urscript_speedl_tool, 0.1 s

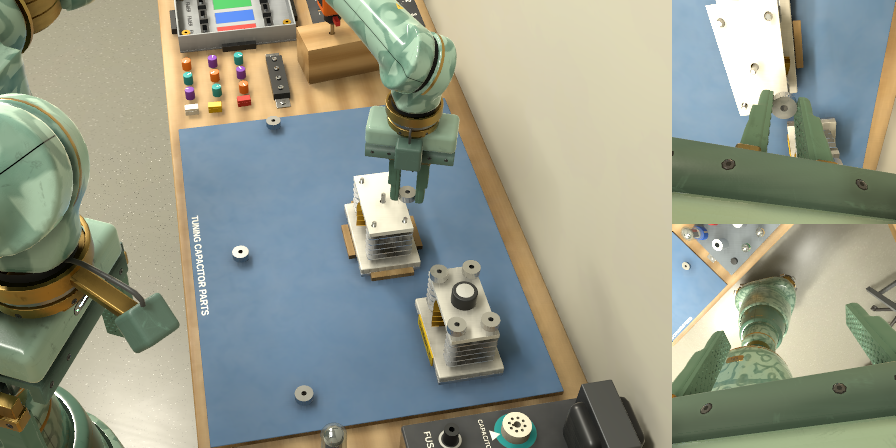R -178 556 362, 0 100 0, -30 0 -95, 110. L 94 875 876, 0 100 0, 99 0 -17, 22. Base. Camera 1864, 0 73 68, 100 0 0

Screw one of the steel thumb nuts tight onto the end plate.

speedl(in_tool([0.000, 0.000, 0.000, 0.00, 0.00, 0.00]), a=5) # right
rq_move(0) # right
speedl(in_tool([-0.051, -0.004, 0.040, 0.00, 0.00, 0.00]), a=5) # left
rq_move(254) # left
set_base([0.000, 0.000, 0.00])
